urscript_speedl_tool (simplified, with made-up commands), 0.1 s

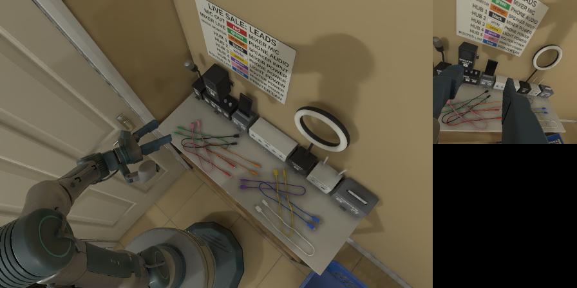R -280 772 343, 77 37 51, 58 -12 -80, 70. Base. Camera 2046, -13 92 37, 99 14 0

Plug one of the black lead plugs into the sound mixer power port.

speedl(in_tool([-0.053, -0.009, 0.021, 0.00, 0.00, 0.00]), a=5)
rq_move(57)
set_base([0.000, 0.000, 0.00])
